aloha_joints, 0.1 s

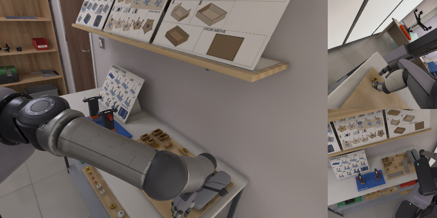R joints 104 109 44 85 100 92 17, 139 -495 38, 0 0 -100, -74 67 0, 12, tips 13 22 105, 13 57 105, 6 36 62, -9 34 56. Torso joints 819. Base. Camera -257 -452 655, 88 9 -47, 13 -99 5
[1.820, 1.909, 0.769, 1.478, 1.737, 1.613, 0.291, 0.14, 0.013, 0.022, 0.105, 0.013, 0.057, 0.105, 0.006, 0.036, 0.062, -0.009, 0.034, 0.056, 0.819, 0.000, 0.000, 0.000]

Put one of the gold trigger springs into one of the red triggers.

[1.840, 1.872, 0.690, 1.443, 1.766, 1.558, 0.275, 0.14, 0.013, 0.023, 0.105, 0.013, 0.056, 0.105, 0.006, 0.036, 0.062, -0.008, 0.034, 0.055, 0.819, 0.000, 0.000, 0.000]
